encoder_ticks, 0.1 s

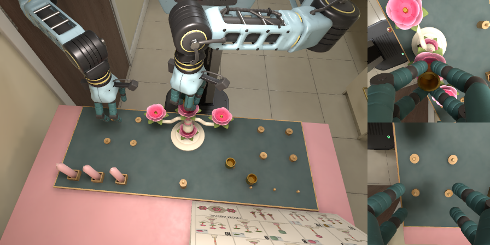R joints 83 61 -84 112 -93 91 -132, 446 -246 141, 0 0 -100, 100 4 0, 58, tips 19 -37 131, 19 37 131, -19 37 131, -19 -37 131. L joints 92 10 -80 84 91 -100 -128, 456 -26 221, 0 0 -100, 92 -38 0, 3, tips 19 10 130, 19 -9 131, -19 -7 130, -19 9 131. Torso joints 685. Base. Camera 783 -6 696, -48 -5 -87, -9 100 -1
2994,2740,1094,3318,987,3086,551,58,19,-37,131,19,37,131,-19,37,131,-19,-37,131,3094,2158,1137,3000,3081,905,587,3,19,10,130,19,-9,131,-19,-7,130,-19,9,131,685,0,0,2048

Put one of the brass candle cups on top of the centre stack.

2994,2740,1094,3318,987,3086,551,59,19,-38,131,19,38,131,-19,37,131,-19,-38,131,3087,2160,1145,3003,3073,901,297,0,19,10,130,19,-7,129,-19,-6,129,-19,6,129,685,0,0,2048
